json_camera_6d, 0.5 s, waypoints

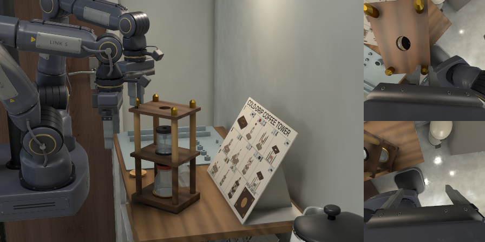R -175 38 1351, 1 96 29, -1 29 -96, 110. L -133 -60 1572, 1 96 29, -69 21 -69, 18. Base. Camera 712, -1 -96 -28
{"right": {"position": [-0.175, 0.038, 1.351], "rotation": [1.000, -0.003, -0.014, -0.012, 0.287, -0.958], "gripper": 0.110}, "left": {"position": [-0.133, -0.060, 1.572], "rotation": [0.725, 0.191, -0.661, -0.688, 0.213, -0.694], "gripper": 0.018}, "base": [0.000, 0.000, 0.000]}

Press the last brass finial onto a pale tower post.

{"right": {"position": [-0.175, 0.038, 1.351], "rotation": [1.000, -0.003, -0.013, -0.012, 0.286, -0.958], "gripper": 0.110}, "left": {"position": [-0.133, -0.049, 1.575], "rotation": [0.725, 0.190, -0.662, -0.688, 0.213, -0.693], "gripper": 0.009}, "base": [0.000, 0.000, 0.000]}
